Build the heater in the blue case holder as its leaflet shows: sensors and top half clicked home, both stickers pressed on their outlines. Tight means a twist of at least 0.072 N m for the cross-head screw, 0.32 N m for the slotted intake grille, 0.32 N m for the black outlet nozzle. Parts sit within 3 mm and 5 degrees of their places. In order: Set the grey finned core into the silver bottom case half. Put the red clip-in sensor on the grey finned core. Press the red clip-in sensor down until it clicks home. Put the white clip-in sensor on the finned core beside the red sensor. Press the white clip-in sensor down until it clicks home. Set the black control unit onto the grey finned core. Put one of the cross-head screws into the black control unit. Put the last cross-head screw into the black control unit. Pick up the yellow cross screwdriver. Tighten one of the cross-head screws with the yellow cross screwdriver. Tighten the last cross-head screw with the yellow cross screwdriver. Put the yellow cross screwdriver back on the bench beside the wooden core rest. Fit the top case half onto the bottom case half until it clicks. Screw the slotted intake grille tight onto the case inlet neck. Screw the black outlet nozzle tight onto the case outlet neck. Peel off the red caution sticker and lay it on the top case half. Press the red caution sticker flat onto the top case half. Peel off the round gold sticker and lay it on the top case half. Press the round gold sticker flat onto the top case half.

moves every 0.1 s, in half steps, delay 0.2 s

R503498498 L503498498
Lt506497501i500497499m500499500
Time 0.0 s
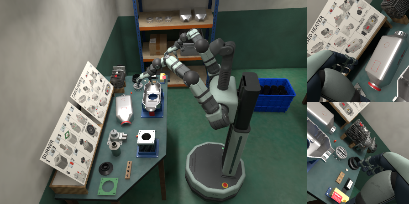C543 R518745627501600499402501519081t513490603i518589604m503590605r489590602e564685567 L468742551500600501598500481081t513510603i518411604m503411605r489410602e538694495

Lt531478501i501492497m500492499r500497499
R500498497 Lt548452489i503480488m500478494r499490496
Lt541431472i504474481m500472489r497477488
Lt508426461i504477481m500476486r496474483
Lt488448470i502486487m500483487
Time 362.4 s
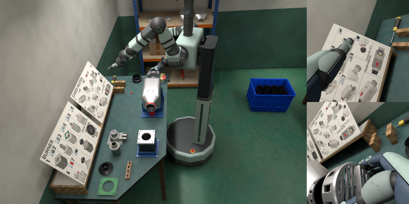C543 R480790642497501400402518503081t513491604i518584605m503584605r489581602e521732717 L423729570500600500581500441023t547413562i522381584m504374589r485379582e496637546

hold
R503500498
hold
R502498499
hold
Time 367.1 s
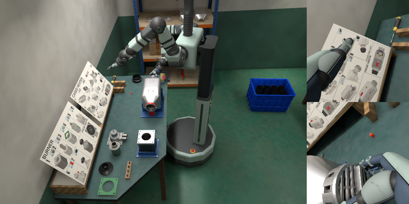C543 R478790625499500400423563501081t511490603i517584605m504584606r489581602e510722712 L423729570500600500581500441023t547413562i522381584m504374589r485379582e496637546

R501500494499498460500
R499500493498498458500
R499500493496500460500
R499500496497500461500
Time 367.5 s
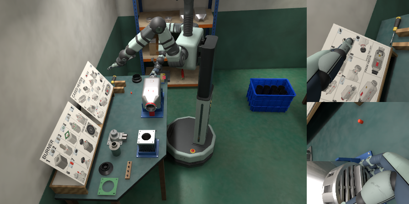C543 R478790625499499400444583499081t512490603i517584605m503584605r489581602e507715711 L423729570500600500581500441023t547413562i522381584m504374589r485379582e497637546

R501500494497500461500
R499500493497500461500
R499498493497500461500
R499498493496500460500
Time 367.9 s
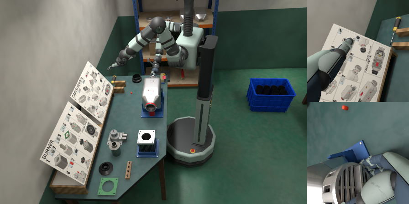C543 R478791625499497400470595498081t512490603i517583605m503583605r489581602e505710709 L423729570500600500581500441023t547413562i522381584m504374589r485379582e497637546

R501500494496498460500
R499500493497498461500
R499498493497500461500
R501498494497500461500
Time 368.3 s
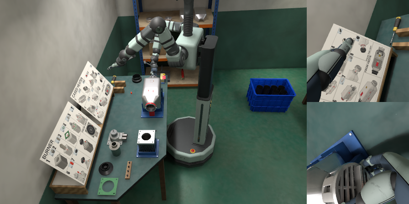C543 R478791625498496400499600496081t512490603i517584605m503584605r489581602e503709707 L423729570500600500581500441023t547413562i522381584m504374589r485379582e497637546

R501500494497500461500
R499500493496500460500
R501500492496500460500
R501498494497500461500
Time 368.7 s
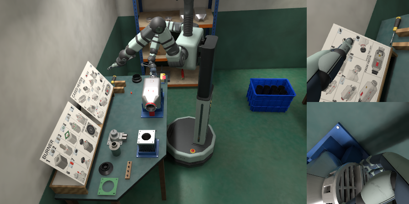C543 R478792625497495400528596494081t512490603i517584605m503584605r489581602e502710705 L423729570500600500581500441023t547413562i522381584m504374589r485379582e497637546

R501498494497500461500i500492502r500496501
R502500493497500461500
R502500493497500461500
R502500493497500461500
